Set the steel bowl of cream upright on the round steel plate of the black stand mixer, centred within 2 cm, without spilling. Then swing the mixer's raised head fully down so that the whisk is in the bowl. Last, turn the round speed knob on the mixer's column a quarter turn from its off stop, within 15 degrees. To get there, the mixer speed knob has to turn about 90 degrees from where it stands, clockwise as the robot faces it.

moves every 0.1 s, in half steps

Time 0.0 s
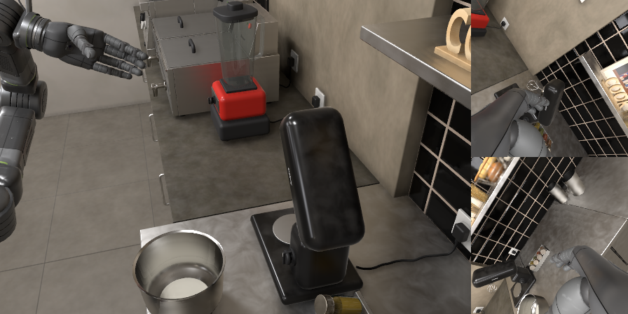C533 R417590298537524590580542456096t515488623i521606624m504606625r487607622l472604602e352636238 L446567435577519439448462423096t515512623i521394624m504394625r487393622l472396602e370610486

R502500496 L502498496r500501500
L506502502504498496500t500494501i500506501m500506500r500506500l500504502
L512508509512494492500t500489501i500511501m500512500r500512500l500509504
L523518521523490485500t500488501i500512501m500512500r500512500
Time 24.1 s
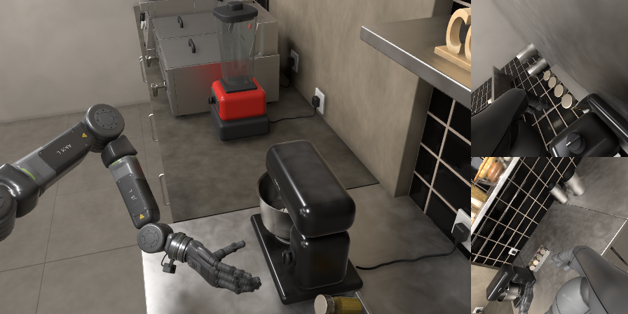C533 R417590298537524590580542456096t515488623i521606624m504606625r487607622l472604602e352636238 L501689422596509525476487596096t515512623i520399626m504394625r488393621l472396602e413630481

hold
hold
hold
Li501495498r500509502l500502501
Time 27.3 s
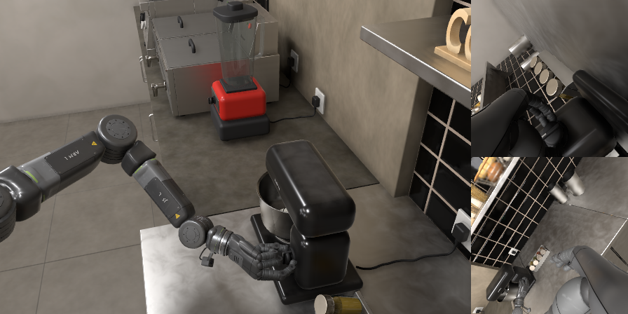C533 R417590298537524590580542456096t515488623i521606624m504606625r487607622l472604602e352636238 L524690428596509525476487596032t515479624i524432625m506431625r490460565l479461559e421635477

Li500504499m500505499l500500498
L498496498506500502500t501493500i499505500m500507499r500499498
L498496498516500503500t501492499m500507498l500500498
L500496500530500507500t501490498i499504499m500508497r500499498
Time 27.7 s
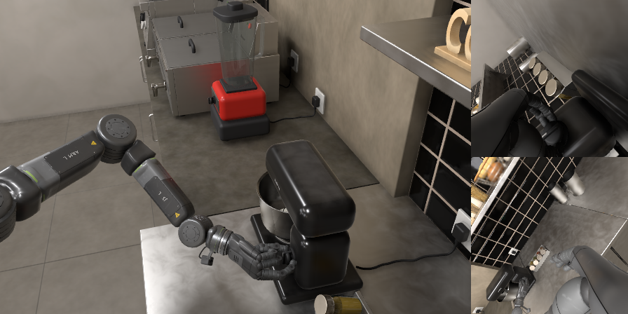C533 R417590298537524590580542456096t515488623i521606624m504606625r487607622l472604602e352636238 L524690428596509525476482596030t516478624i523434625m506432625r490459563l479461557e421635477

L500498500542500510500t500488497i500506498m500509497
L500498502549498512500t499487497m500510497l500499499
L500498500551498512500t498486497i500506499
L500498500551500512500t498485497i499507499m500511497r500500499
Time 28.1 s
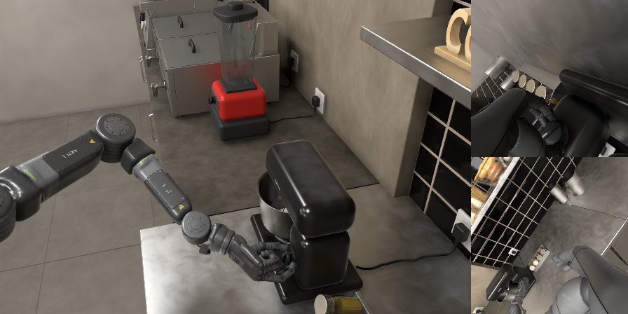C533 R417590298537524590580542456096t515488623i521606624m504606625r487607622l472604602e352636238 L524690428596508528479453586029t517477624i524434625m506432625r490459561l478460555e421634477

L500496502553500512500t498484496m500512496l501500499
L500496502555500512500t499482496i499507498
L500496500555498512500
L500496500555498512500t499481495i499509498m500514496r500499499
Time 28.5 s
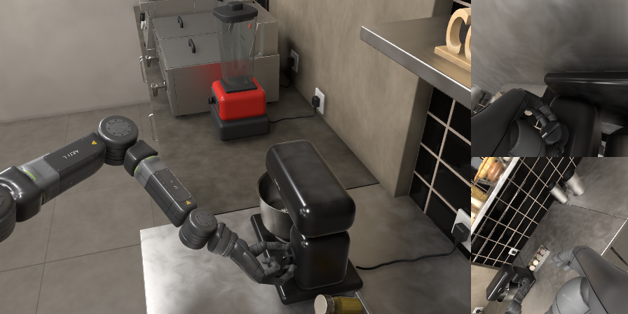C533 R417590298537524590580542456096t515488623i521606624m504606625r487607622l472604602e352636238 L524690428595506529484428568028t516476624i524434625m506431626r490459560l479460554e424635475

L500496500555498512500t499480494i499509497m500514495l500500499
L500496500555500512500
L500496502555500512500t499478493i498510497m500516494r499500499l500499499
L500494500554500510500t500477493i498511497r499500499
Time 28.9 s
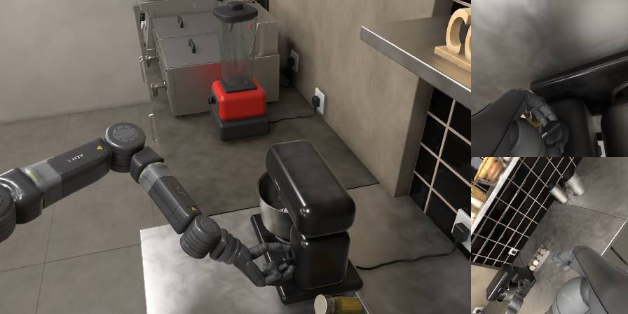C533 R417590298536524590580542456096t515488623i521606624m504606625r487607622l472604602e352636238 L524691428595504531493406534028t516476624i524434625m506431626r490458559l479460554e429638471

L500494500554498510500e533510471
L500494500552498510500t500475492i498512496m499518493r500500499l500500499
L500494500552498510500
L500494500548500508500t501473491i498514496m499519492r500499498
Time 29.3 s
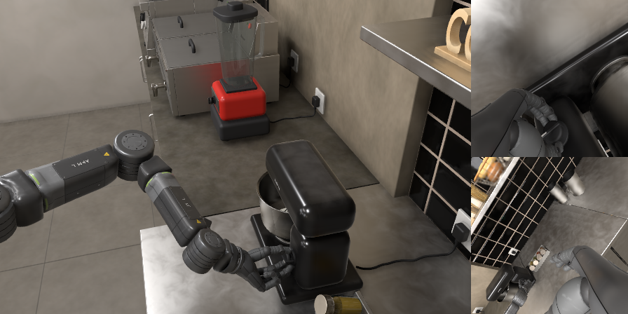C533 R417590298537524590579542456096t515488623i521606624m504606625r487607622l472604602e352636238 L524691428595501532501400498028t515476624i524434625m506431626r490458558l478459553e435640465

L500492500540500506500
L500492498528500503500t501471490i498515495m500520492
hold
L500492498504500498500t502470489i498516495m499521491r500500499l500499499
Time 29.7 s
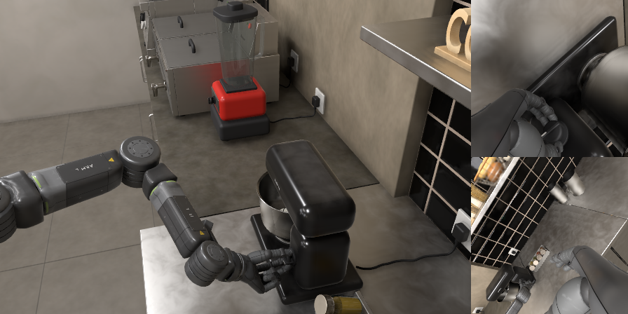C533 R417590298537524590579542456096t515488623i521606624m504606625r487607622l472604602e352636238 L524691428595499531506403478028t515475624i524434625m507431626r490457557l478459552e438642462

hold
hold
hold
hold
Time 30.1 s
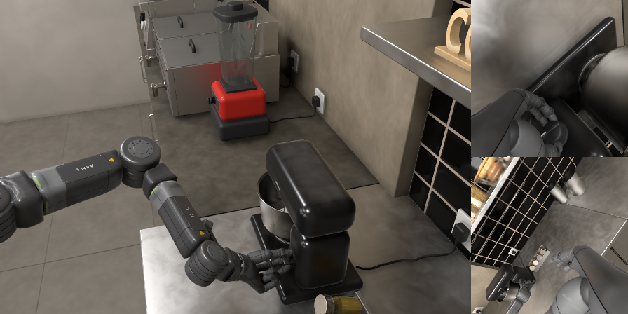C533 R417590298536524590580542456096t515488623i521606624m504606625r487607622l472604602e352636238 L524691428595499532506403478027t514475624i524434625m505431626r490457556l478458551e438642461

hold
hold
hold
hold
